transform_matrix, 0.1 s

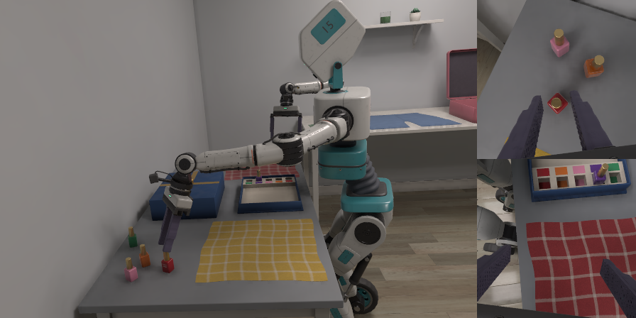R 340 -244 176, 0 39 -92, 100 0 0, 128. L 518 707 91, 27 28 -92, 71 -70 -1, 40. Base. Camera -50 1553 648, 33 -90 -29, -94 -32 -8
right matrix: -0.003 1.000 -0.004 0.340 0.920 0.004 0.391 -0.244 0.391 -0.003 -0.920 0.176; gripper: 0.128
left matrix: 0.650 0.710 0.270 0.518 0.651 -0.704 0.283 0.707 0.391 -0.008 -0.920 0.091; gripper: 0.040
base: 0.000 0.000 0.000

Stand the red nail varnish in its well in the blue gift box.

right matrix: -0.003 1.000 -0.004 0.339 0.920 0.004 0.391 -0.245 0.391 -0.002 -0.920 0.175
left matrix: 0.649 0.710 0.272 0.519 0.651 -0.704 0.284 0.707 0.393 -0.007 -0.919 0.069
